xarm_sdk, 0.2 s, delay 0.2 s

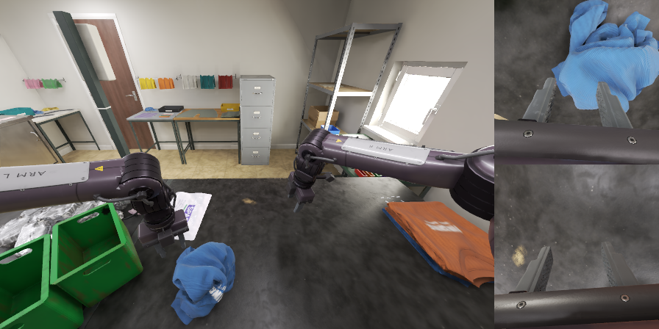R 607 -180 210, 20 4 -98, -97 -16 -20, 55. L 428 221 203, 1 1 -100, 49 -87 -1, 46. Base. Head 0 32. Camera 146 1 675, 85 0 -53, 0 -100 0
right.set_servo_cartesian([607.4, -180.3, 210.2, -168.4, 0.3, -80.5])
right.set_gripper_position(429)
left.set_servo_cartesian([427.7, 221.4, 202.8, -179.6, -0.8, 29.2])
left.set_gripper_position(353)
base.move(0.0, 0.0, 0.0)
head.move(0.1, 32.1)

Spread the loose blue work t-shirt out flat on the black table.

right.set_servo_cartesian([607.4, -180.4, 210.2, -168.4, 0.4, -80.5])
left.set_servo_cartesian([408.7, 225.2, 198.0, -180.1, 0.1, 46.3])
head.move(0.1, 32.2)
